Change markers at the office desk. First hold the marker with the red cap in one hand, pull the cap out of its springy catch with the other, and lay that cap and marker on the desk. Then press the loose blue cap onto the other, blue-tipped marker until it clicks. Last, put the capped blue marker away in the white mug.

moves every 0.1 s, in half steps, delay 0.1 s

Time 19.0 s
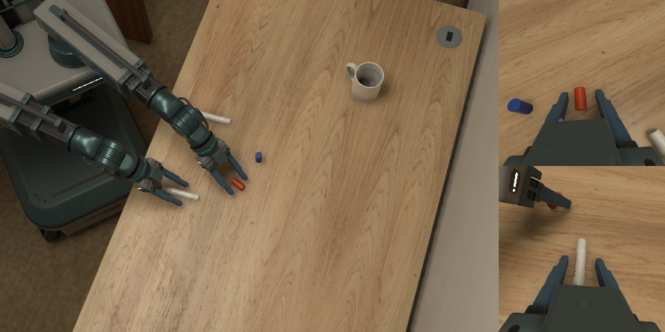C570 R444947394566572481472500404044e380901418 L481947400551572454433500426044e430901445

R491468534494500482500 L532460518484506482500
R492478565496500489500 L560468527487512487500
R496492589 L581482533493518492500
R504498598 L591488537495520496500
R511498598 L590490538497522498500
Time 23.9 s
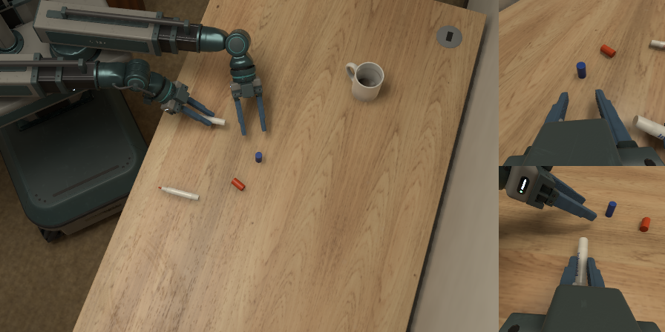C570 R461942445573565478471500404016e390901460 L492942435516564425402500479044e456901486

R463466453495500483500 L488506467506488502500
R480476474497500488500 L492502484503492500500
hold
R498496499498500499500
hold
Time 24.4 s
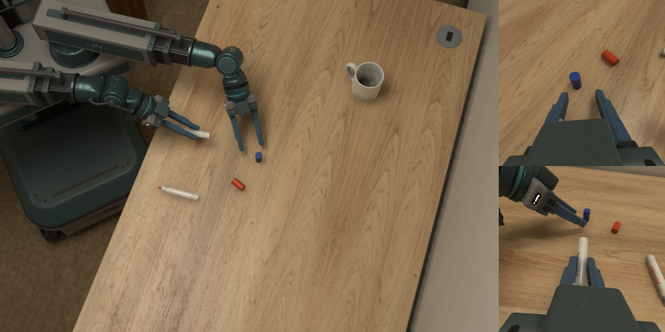C570 R453937434579557476471500404016e378901453 L490944427522568430404500471044e452901478

L500498497
L512500484502500501500
L525504469504500501500
L525506461504500501500
L515504466504500501500
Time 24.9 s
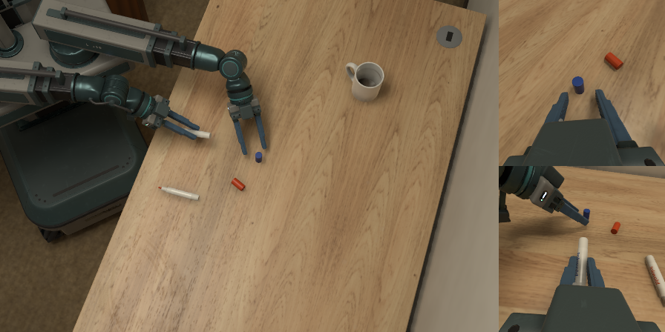C570 R453937434579557476471500404016e378901453 L493945423521569431404500471044e455901474

L505500481
L499498494
hold
L497498500500500500460
L497498500500500500460
L497496500500500500460
hold
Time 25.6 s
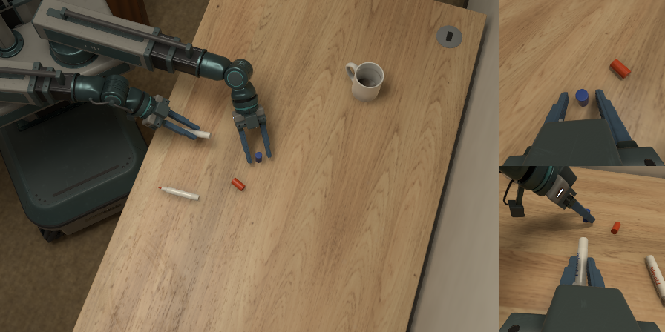C570 R453937434579557476471500404016e378901453 L495946419521571432404500471044e458901470

hold
L500498500500500500465
hold
hold
hold
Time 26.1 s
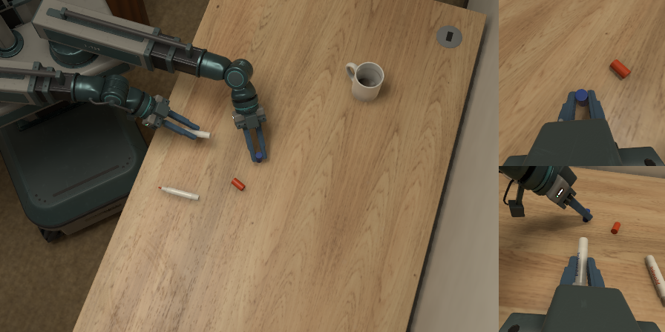C570 R453937434579557476471500404016e378901453 L495946419521571432404500471018e458901470

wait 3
R498494499 L497494500
R498486499e500488500 L497486500e500488500
R499474502e500476500 L498472499e500476500
R499460502e500464500 L498460499e500464500
R497450500e497458500 L497448500e499458502
R497440500e494454501 L497440500e498454506
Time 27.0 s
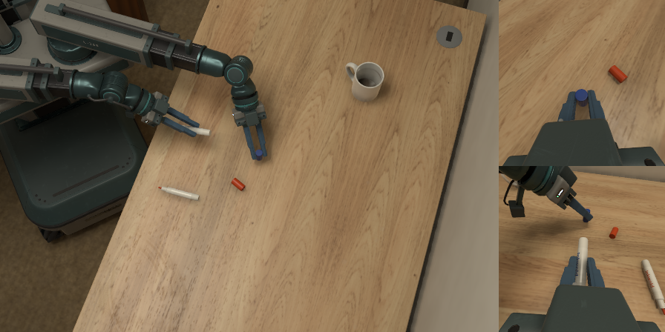C570 R453931435579556476471500404016e378897453 L495940419521571432404500471018e458897470

R497442500e494456501 L499440502e498456506
R498444499e497456500 L498442499e498456503
R498448499e500456500 L498446499e500456500
R497446500e500456500 L497446500e499456502
R499448502e500456500 L497448500e500456500
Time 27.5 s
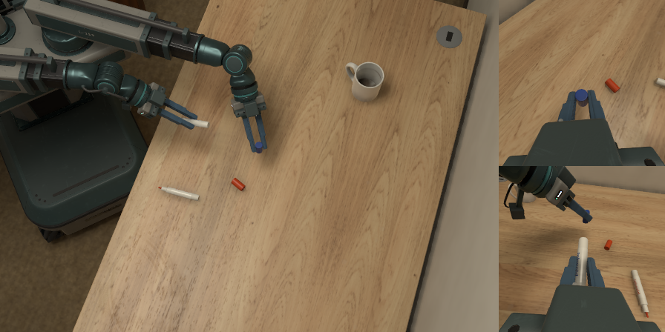C570 R453918434580555476471500404016e378884453 L495926419521569431404500471018e458884470

R499448502e500456500 L497446500e500456500
R498448499e500456500 L498446499e500456500
R497446500e498456499 L500444500e499456502
R497448500e498456499 L498446499e500456500
R497448500e500456500 L497446500e499456502
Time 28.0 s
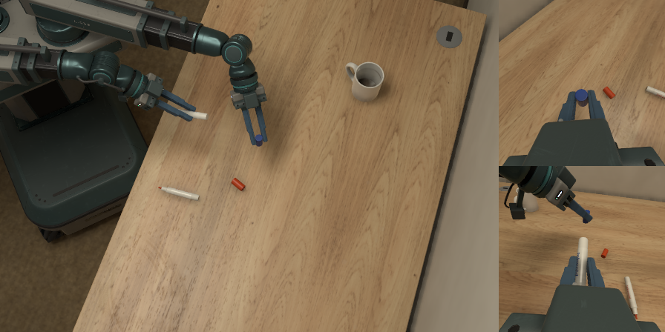C570 R453905435580555476471500404016e378871453 L495914419521569431404500471018e458871470

R498452499e501456498 L497450500e498456499
R498462499e504458498 L497460500e501458496
R497476500e504474498 L497476500e501474496
hold
hold
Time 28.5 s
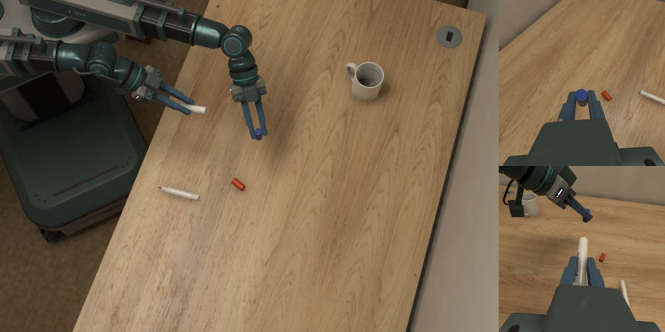C570 R453896434579557476471500404016e378861453 L495905419521571432404500471018e458861470

hold
hold
R515502484510502500500 L499496502500500497500
R536508465520506501500 L500494510499500494500
R554512454527508501500 L505490535501502483500
R564512451530508501500 L511484560501502473500
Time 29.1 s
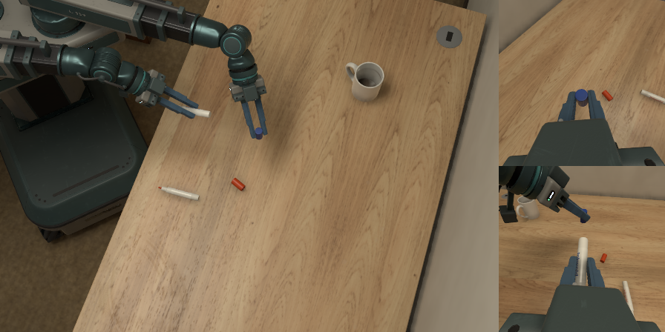C570 R457897431578558478469507405016e383861449 L495905420522570432404502471018e457861470

R570510454533506501500 L513482574503502467500
R571510459533506501500 L514480575506504464500
R573508466533506501500 L514478572507506462500
R573506476534506502500 L512478568509508463500
R573504489534506502500 L508480557509512466500
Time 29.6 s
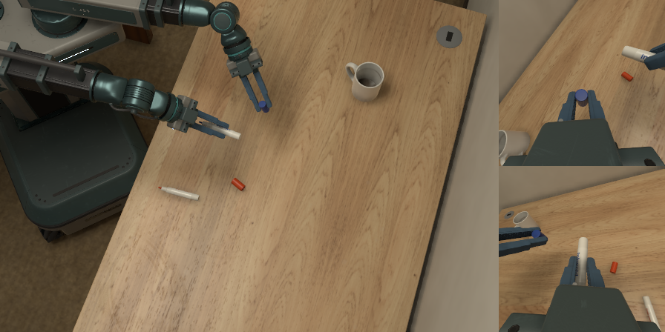C570 R476901419576564492463533413016e404861432 L499901438539564434408531475018e449861485

R571500500534504502500 L504480547511516467500
R567498512534502502500 L503478535509518469500
R565496524533502503500 L500478528509518469500
R567494535533500503500 L500478526509520469500
R568492543533498503500 L500478526509520469500
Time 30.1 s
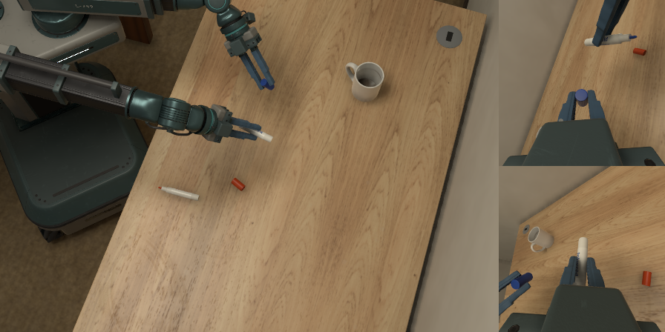C570 R496902421575566510458558430016e425861422 L501896450548556433420559492018e445861494

R565490549533496503500 L501478524508520471500
R562488557532494505500 L501476521508522471500
R561486564533492506500 L503476518506522469500
R558484569532490508500 L503476515506522469500
R551482571532488508500 L503476510505522471500
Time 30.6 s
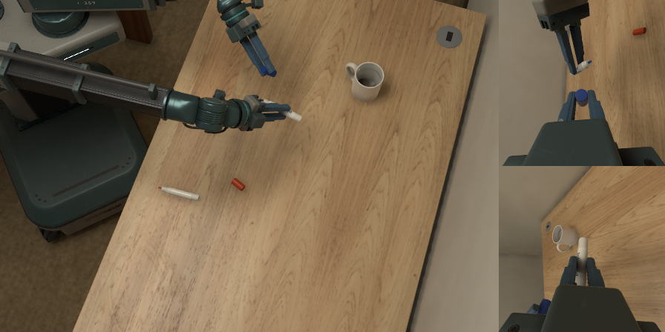C570 R514900435570563533457574449016e445861422 L502891456549548427440579511018e445861502

R544480573529488508500 L501476506504522472500
R535482569527488508500 L500480500503520477500
R524484557519490508500 L498482496502518481500
R511488532512494504500
L497494500500504497500
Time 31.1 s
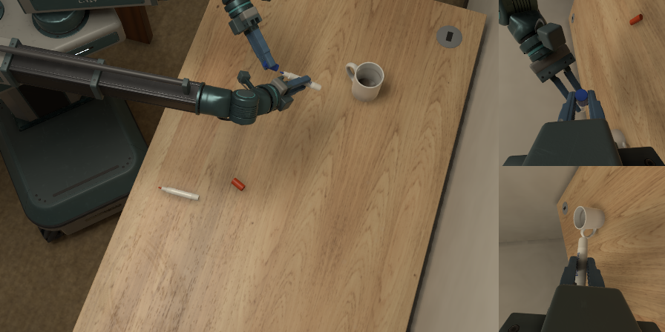C570 R526897453561558555455582464016e462861425 L503886457545540420463590525018e449861506

hold
hold
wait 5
L500498500
L504498501501498498500
L507500501503496500500
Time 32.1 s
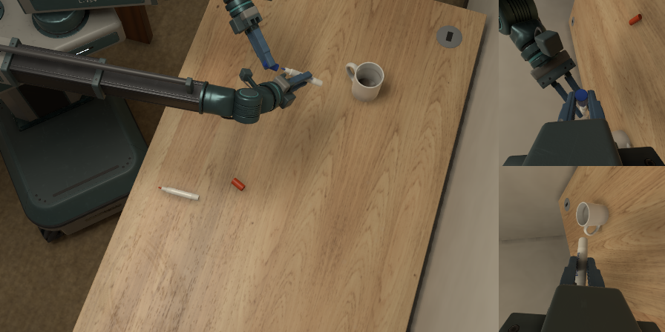C570 R526897454560557557455582465016e463861425 L503886457544540419464590525018e450861506

L507500501
L510500500
L510500500503500500500
L508502499503502500500
L507502498503502500500
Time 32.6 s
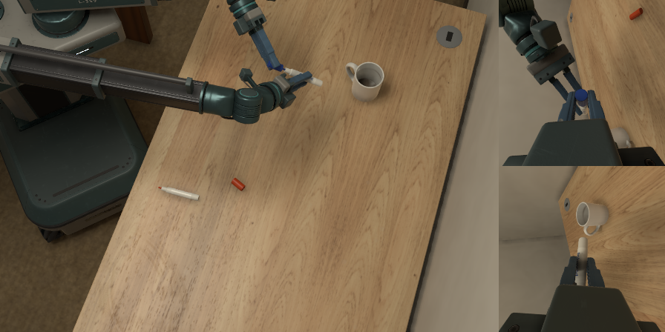C570 R526897454560557556455582465016e463861425 L506887457545542421464589527018e452861506

L507502498504502498500
L507500498
L508500499503502500500
L508502499503502500500
L507502498504502498500
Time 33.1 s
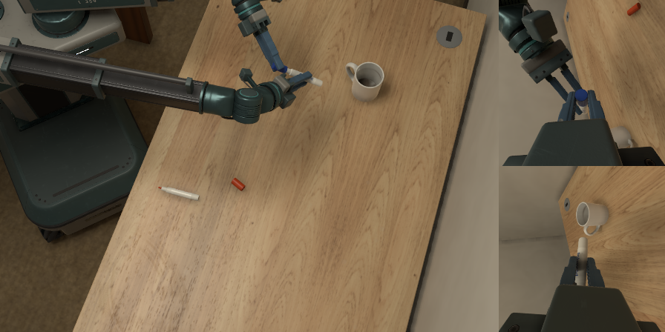C570 R526897454560557557455582465016e463861425 L508889457544544421465589530018e455861505

L507500498
L508500499503500500500
L508502499503502500500
L510502497504502498500
L510502497
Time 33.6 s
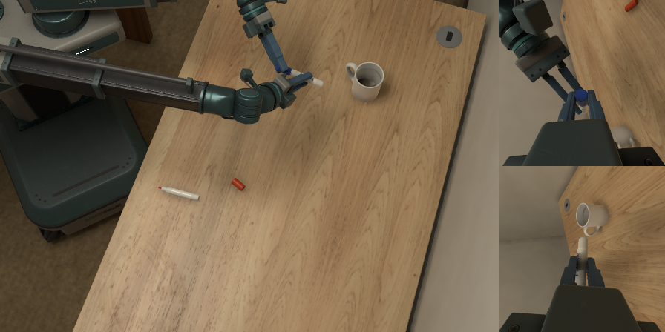C570 R527897454560557556455582465016e463861425 L511890456543546422466588533018e458861504

L506500499
L499498502502498501500
L494496501499496502500
L492494501
L492494501499498502500
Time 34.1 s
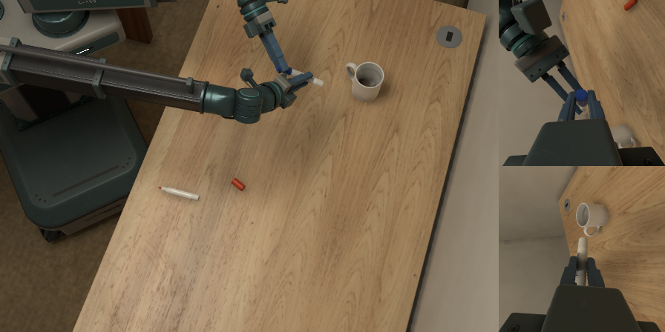C570 R526897454560557556455582465016e464861425 L511890456543546422466588533018e458861504

hold
R500496500
hold
hold
R500496500498502499528
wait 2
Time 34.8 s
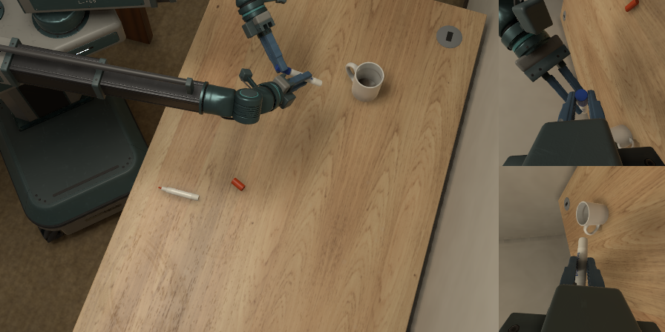C570 R526897454560557557455582465016e463861425 L510890456543545422466588532018e457861504

hold
hold
hold
R492490497502500497500
R483480486505500494500
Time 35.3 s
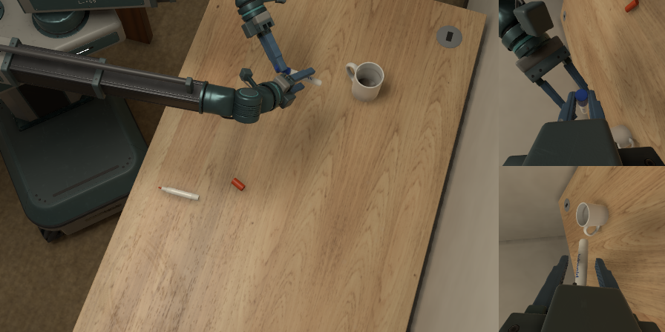C570 R526897454560557556455582465044e463861426 L510890456543545422465588532018e457861504

R471472475507500491500 L500494500499500502500
R462470465509500489500 L503496502498498503500
R461476459501498486500 L513498506497492508500
R471486456488496483500 L528500510492486517500
R482496458478494480500 L541500512489482524500
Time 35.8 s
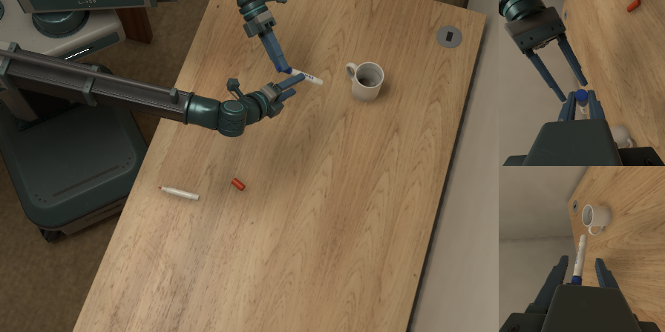C570 R519892447565549559463587469044e454861418 L512890457544546423462588530018e458861505

R493500464475494480500 L544500515487480526500
R498500468474494482500 L544500515489480524500
R500500472472494483500 L544502515489480524500
R503502474472494483500 L543502516489480524500
R503502474472494483500 L542500515487478526500
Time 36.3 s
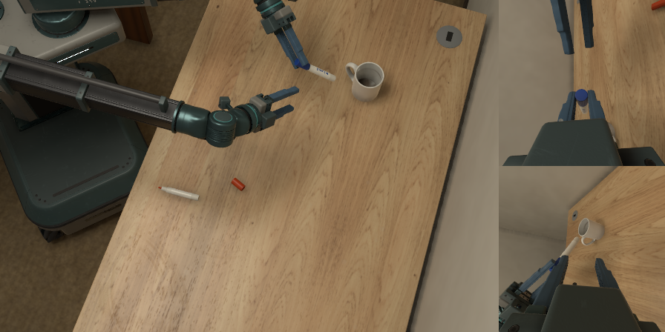C570 R517892437570549552480583448044e449861413 L524891461547547425439578512018e469861506

R501502476473494486500 L543500514486478524500
R501502476473494486500 L544500515487478523500
R503504477472494488500 L543500516487480523500
R501504476472494488500 L542500515486480524500
R501504476470494489500 L542500515486478524500
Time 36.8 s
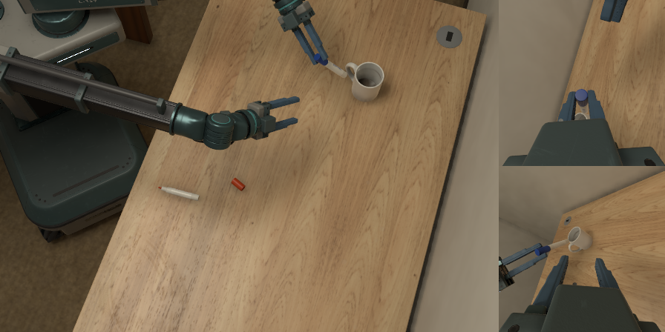C570 R519894430574552543494568427044e448861412 L536892465550549429422562489018e479861508

R501502476470494489500 L542500515487478523500
R500504477470492489500 L543500516487478523500
R500504477469492491500 L543500516487478523500
R500504477471492492500 L542500515485478522500
R499504479469492494500 L542500515485478522500
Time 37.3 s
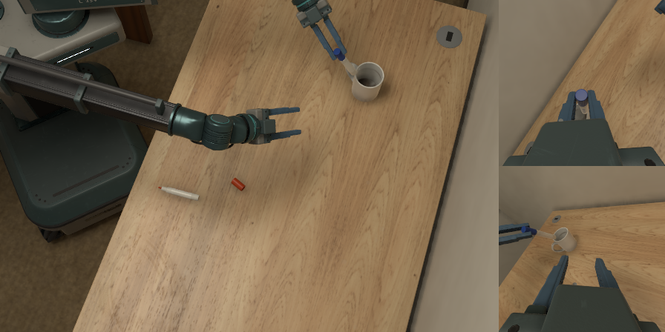C570 R520896424577555533506545411044e447861412 L548893469552551432415540465018e490861510

R499506476469492494500 L542500515485478522500
R497506478471492495500 L542500515485478522500
R497506478470490496500 L542500515485478522500
R497506478470490496500 L542500515485478522500
R496504479471492498500 L539500515487480520500
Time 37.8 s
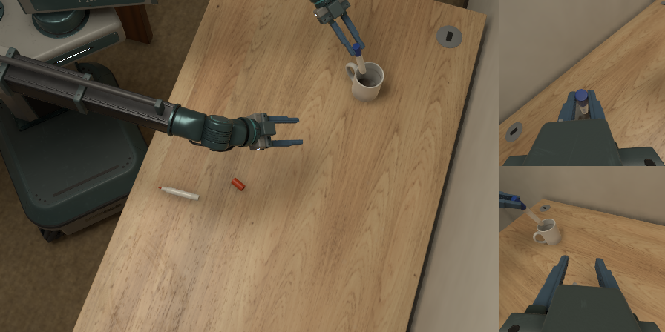C570 R520898418577559524516518403044e447861412 L560895473555553436419516444018e500861511

R495504483476492499500 L531498512486484517500
R496502489484494500500 L519496508491488511500
R497498495493498499500 L506496505496494505500
hold
hold
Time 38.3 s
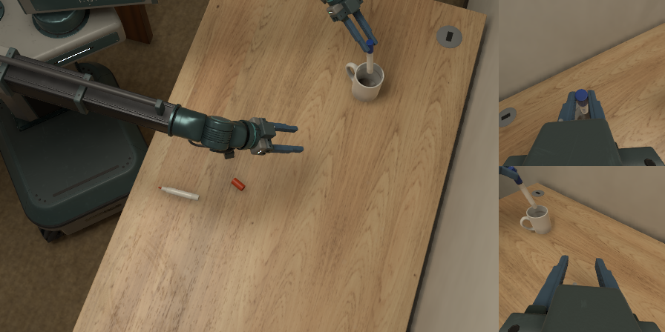C570 R520900414577562517522500402044e447861411 L568896476556555438426500433018e507861513

hold
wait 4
R497500500 L499498502
R498512499e503514500 L499508502e502514501
R498526499e503530500 L497524500e502530501
R497540500e504540501 L498540499e503540500
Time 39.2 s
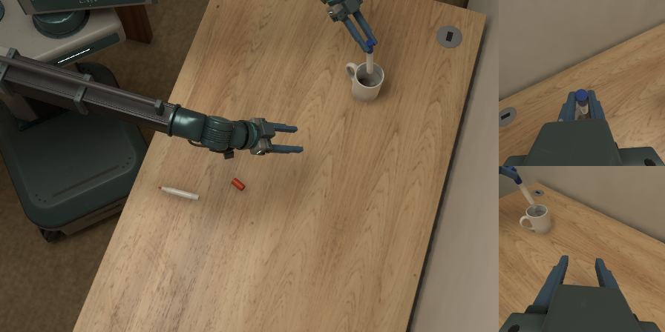C570 R519901414577562517522500402044e447862412 L568897476556555438426500433018e507862513

R497552500e506544502 L498550499e505544497
R499554502e509544502 L497552500e505544497
R499550502e506544502 L497548500e503544500
R497546500e502544501 L497544500e502544501
R497544500e502544501 L497544500e502544501
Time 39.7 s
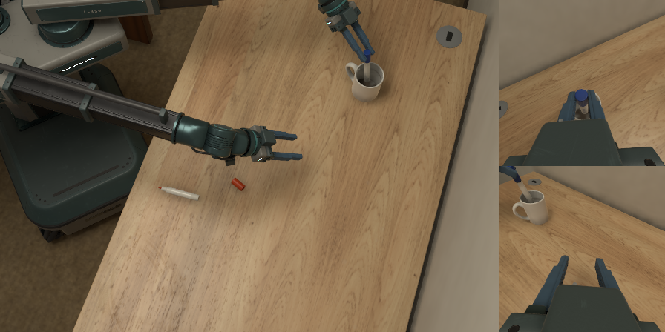C570 R520914414576563517522500402044e448874412 L568910476555556439426500433018e507874512

R497546500e502544501 L499544502e502544501
R497542500e500544500 L499540502e502544501
R499530502e497540500 L497528500e499540504
hold
hold
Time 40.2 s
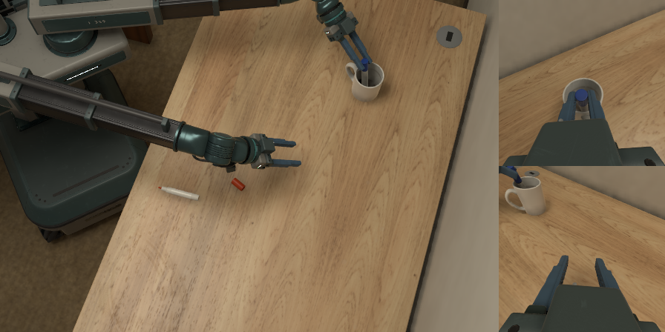C570 R520925414577562517522500402044e447886412 L568921476556555438426500433018e507886513

hold
hold
hold
L499496502500500500526
hold
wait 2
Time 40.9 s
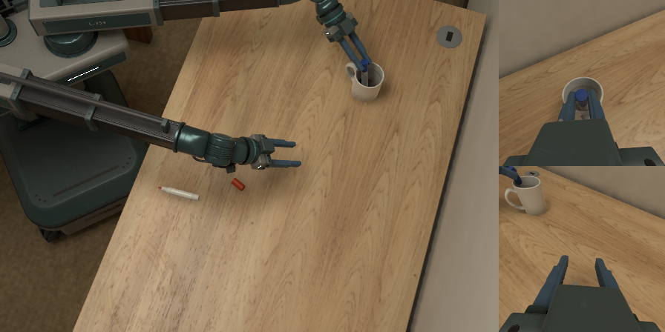C570 R520925414577562517522500402044e447886412 L568921476556555438426500433018e507886513

hold
hold
hold
hold
L493492505498500499500
L484484513495500496500
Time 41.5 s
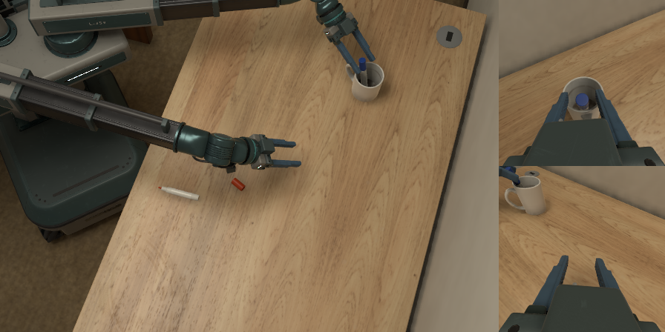C570 R520925414577562517522500402044e447886412 L568921476556555438426500433044e507886513

R497496500 L473480527494500495500
L461482543495500493500
L448486556
L438492566498500499500
L438496568
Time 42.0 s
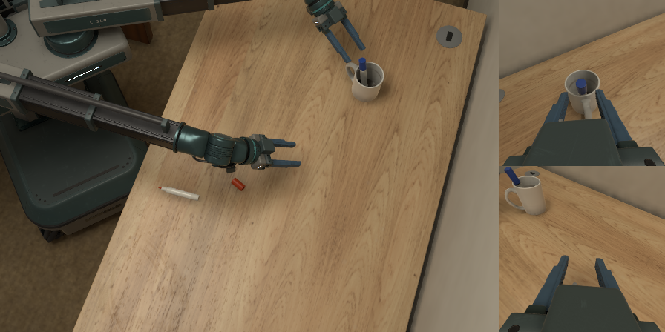C570 R520925414577562517522500402044e447886412 L560919485558550436426500433044e498886521

L444496560
L460496544
L481496521
hold
hold
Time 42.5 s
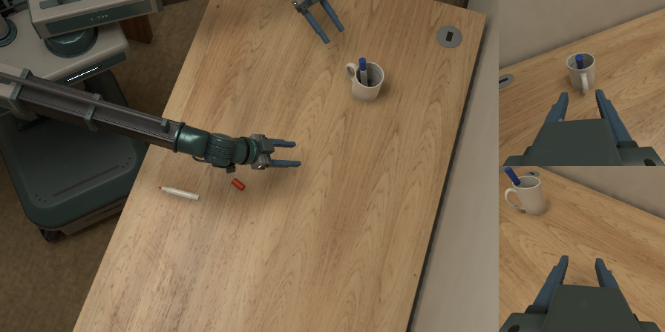C570 R519925414577562517522500402044e447886412 L548918498558550436426500433044e486886532

hold
hold
hold
hold
hold
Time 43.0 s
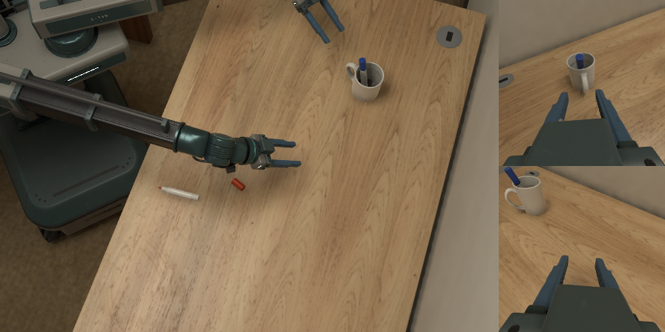C570 R519925414577562517522500402044e447886412 L548919498558550436426500433044e487886532

hold
hold
hold
hold
hold
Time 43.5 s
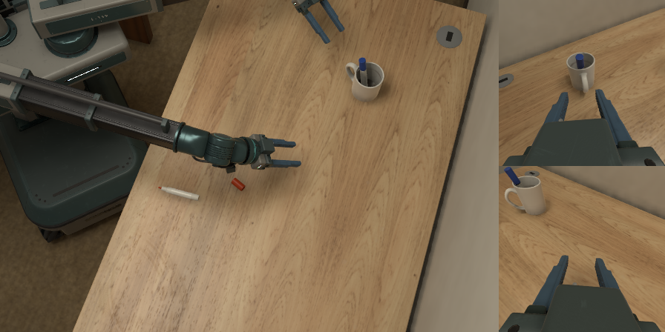C570 R519925414577562517522500402044e447886412 L548919498558550436426500433044e487886532

done
